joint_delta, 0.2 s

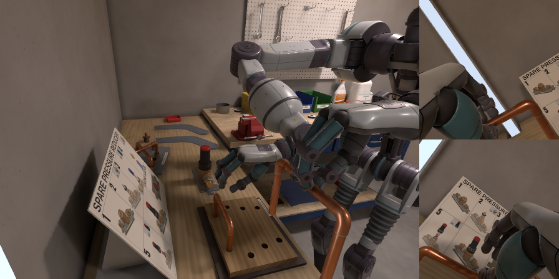R joints 98 21 -116 108 13 -98 115, 724 -9 1017, 52 -22 -82, 80 -20 57, 23, tips 21 36 153, 34 80 154, 9 80 154. L joints 72 64 -60 120 31 -52 57, 736 252 1199, 49 -9 -87, -86 14 -50, 10, tips 21 -42 153, 33 -72 155, 9 -73 154. Torso joints 551. Base. Camera 1013 455 1394, -40 -82 -40, -91 42 3

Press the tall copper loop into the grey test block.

R490468493480486511496501t500500500i500500500m500500500 L500499500500499500500490t504479493i498512496m500507497 B500500500
